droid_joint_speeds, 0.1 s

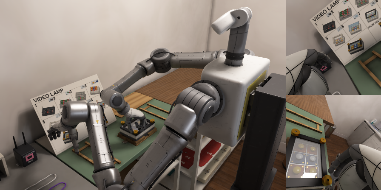R joints 90 3 -97 64 -72 103 16, 456 94 88, -1 -1 -100, -51 -86 1, 28, tips 15 28 134, 26 72 135, 7 73 135, -11 44 70. L joints 9 46 6 128 42 -93 25, 541 440 162, 0 0 -100, -100 0 0, 104, tips 7 24 126, 25 -126 126, 7 -126 127, -11 -127 123. Torso joints 796. Base. Camera -246 914 830, 56 -70 -45, -78 -63 1

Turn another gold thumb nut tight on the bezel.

[0.34, 0.01, -0.14, 0.74, -0.80, -0.25, -1.41, 0.73, 0.000, 0.000, 0.000, 0.000, 0.000, 0.000, 0.000, 0.000, 0.000, 0.000, 0.000, 0.000, 0.01, 0.00, -0.01, 0.00, 0.00, 0.00, 0.00, 0.00, 0.000, 0.000, 0.000, 0.000, 0.000, 0.000, 0.000, 0.000, 0.000, 0.000, 0.000, 0.000, 0.000, 0.000, 0.000, 0.00]
